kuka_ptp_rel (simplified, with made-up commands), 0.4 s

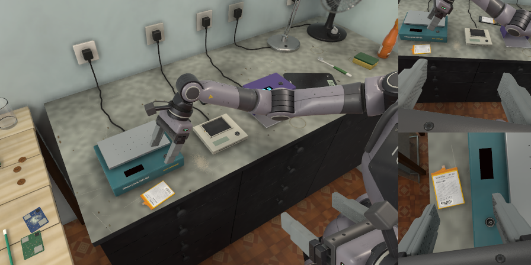R joints 63 20 -28 59 -132 86 -22, 660 -234 132, 40 29 -87, 60 -80 1, 70. L joints 54 34 -18 135 -96 83 10, 361 79 337, 35 -82 -45, -93 -38 -3, 94. Torso joints 416. Camera 552 320 777, 0 -70 -72, -100 0 0

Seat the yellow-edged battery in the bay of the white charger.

R: PTP_REL {A1 3.39, A2 -9.45, A3 -2.43, A4 -14.14, A5 -3.61, A6 -7.72, A7 -3.06}
L: PTP_REL {A1 0.25, A2 -0.10, A3 -0.12, A4 -0.05, A5 -0.04, A6 0.09, A7 0.16}
